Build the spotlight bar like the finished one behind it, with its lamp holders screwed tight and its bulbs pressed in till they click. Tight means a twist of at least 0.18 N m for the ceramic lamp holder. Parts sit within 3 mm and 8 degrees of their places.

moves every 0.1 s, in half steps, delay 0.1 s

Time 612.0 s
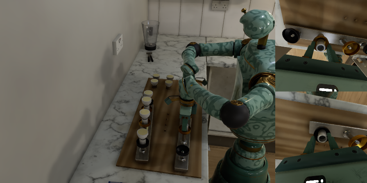C530 R564704559501600499528499404040e579652631 L550696504499600501516500599040e578632437

R500500500500404500500 L501498501500402500500
R501500501500440500500 L501498501500440500500
hold
L501500499500498500500
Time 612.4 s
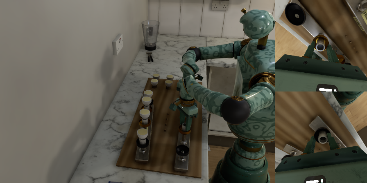C530 R564704559501600499575499434040e580659630 L550696504499600501460499592040e578628438

hold
R500500500500508500485 L500500500500508500485
R500498500500544500500 L500498500500544500500
R500496500500582500500 L500498503501584501500
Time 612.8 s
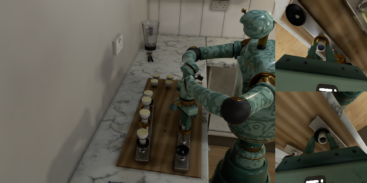C530 R564704559501600499570499429040e580659630 L550696504499600500466499594028e579629438

R500496500499598501500e496466502 L500498503501602501500
R500496500499602501500 L500498503500606500500
R501496501500602500500 L500498503500606500500
R502496504500602500500 L500498500500604500500
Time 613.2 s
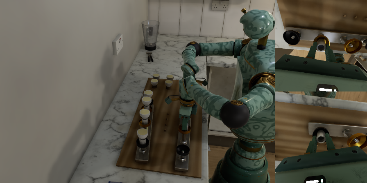C530 R564704558500600499503499400028e579651631 L551696504499600501541500591028e578632437

R500496503500602500500 L500498500500604500500
R500494503500602500497 L500498500501604501500
R500494503500602500500e500464497 L500498500501604501500
R501494501500602500500 L500498500500604500500
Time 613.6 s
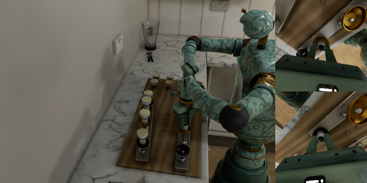C530 R564704559500600499431499427028e579643631 L551696504499600501594500534028e578636436

R501494501500602500500 L500498500499604501500
R501494501500602500500 L500498500501604501500e501504499
R500494500500602500500 L500498500501604501500
R501494499500602500500 L500498500499604501500
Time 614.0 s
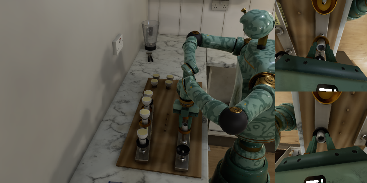C530 R564704559500600499400500497028e579635629 L550696504500600501590501457028e578638436

R501494499500602500500 L500498500499606501500
R501492499500602500500 L500498500501606501500
R501492499500602500500 L501498499501604501500
R501494499500602500500 L501498499500604500500
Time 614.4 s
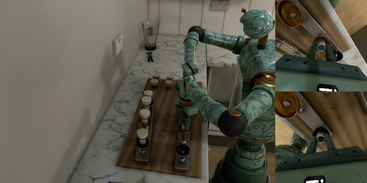C530 R564704559501600500421501561028e580626626 L550696504499600500540501408028e578641436

R503494500500602500500 L501498499500604500500
R503494500500602500500 L503498500500604500500
R503494500500602500500 L503498500500604500500
R503492500500602500500 L501498499500604500500
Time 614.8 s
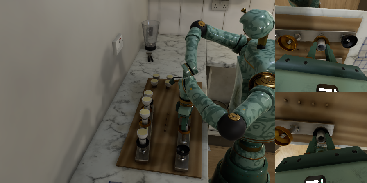C530 R564704559501600500488500599028e582617622 L550696504499600501462500407028e578644436

R503492500500600500500 L501498499500604500500
R503494500500586500512 L501498499500590500512
R501494501500514500500 L500498500500516500500
R501494501500438500500 L501498501500436500500
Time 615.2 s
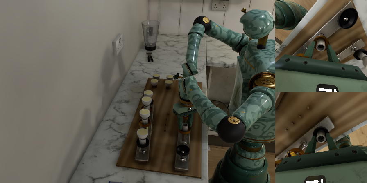C530 R564704559501600500558500581041e585609616 L550696504499600501409499459040e578648436

R500500503500404500500 L501500501500400500500
R500502503501398501500 L501500501500396500500
R501500501501398501500 L501500501500396500500e499480501
R500500500500398500500 L503498500500396500500
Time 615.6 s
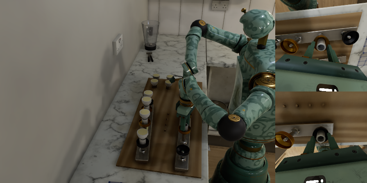C530 R564704559501600500491500600040e583616622 L550696504499600501459500409040e578645436

R500500500500398500500 L501498499500396500500
R501500501500398500500 L500500500500396500500
R501500501500398500500 L500500500500396500500
R500500500500400500500 L501498501500396500500
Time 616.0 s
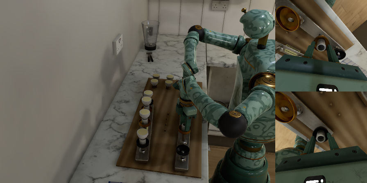C530 R564704559501600499423501564040e580625626 L550696504499600501537501407040e578642436

R500500500501400501500 L501498501500396500500
R501500501501398501500 L501498501500396500500
R501500501500398500500 L501498499500396500500
R500500500500398500500 L501500499501396499500e501482501
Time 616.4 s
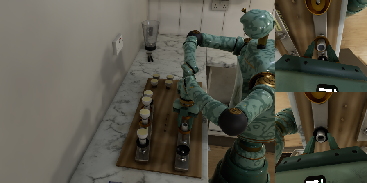C530 R564704559500600500400500491040e579634629 L550696504499600501593502462040e578639436

R500500500500398500500 L501500501501396499500
R501500501500398500500 L501498501499396499500
R501500501501400501500 L501498501499396499500
R501500499501400501500 L501500499500396500500
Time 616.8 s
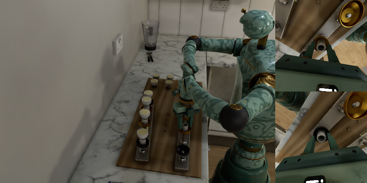C530 R564704559501600499436500423040e579642631 L550696504499600500592501540040e578636437

R501500499500398500500 L501500499500396500500
R501500501500398500500 L501498501500396500500
R501500501500398500500 L501498501500396500500
R500500500500398500500 L501498501500396500500
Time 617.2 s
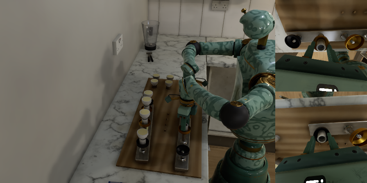C530 R564703559500600499509499400040e579650631 L550696504499600500535500594040e578633437

R501500499501398501500e504542493 L500498500500398500500e502478504
R503500500501412501485 L500500500500410500485
R501500501500486500500 L501500499500478500500
R499500501500564500500 L501500499500552500500
